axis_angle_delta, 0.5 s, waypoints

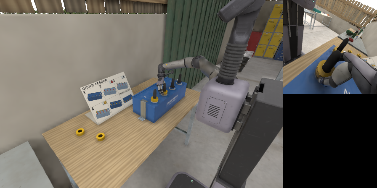R 471 -227 176, -38 -4 -92, -10 100 0, 45, tips 13 9 104, 20 68 105, 5 67 105, -9 36 47. Base. Camera -24 619 713, 57 -65 -50, -76 -65 0

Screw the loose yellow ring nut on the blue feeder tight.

position: 0.0 -0.2 0.0; rotation: 0.00 -0.01 -1.00 57.6; gripper: 3.0; thumb: 0.4 2.2 -0.4; index: -0.1 -1.0 -0.1; middle: 0.0 -0.8 -0.1; ring: 0.0 0.0 0.0
base: 0.0 0.0 0.0
